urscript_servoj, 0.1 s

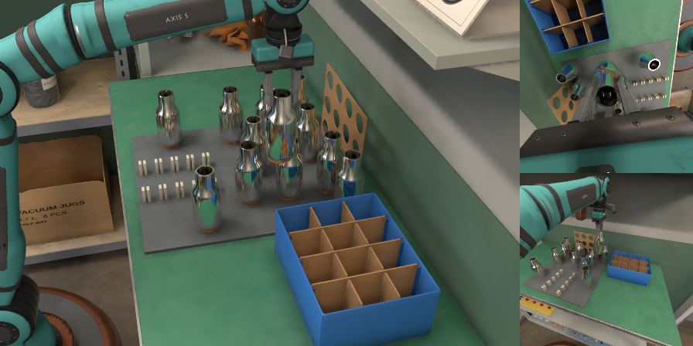R joints 4 6 75 0 99 -95, 698 -49 334, 0 0 -100, -100 -1 0, 40. Base. Camera 389 -1082 937, 20 78 -59, 97 -25 0
servoj([0.0769, 0.0961, 1.3118, -0.0012, 1.7294, -1.6583])
rq_move(162)
set_base([0.000, 0.000, 0.0000])

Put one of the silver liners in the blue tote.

servoj([0.1458, 0.1567, 1.2036, -0.0026, 1.7777, -1.7272])
rq_move(186)
set_base([0.000, 0.000, 0.0001])
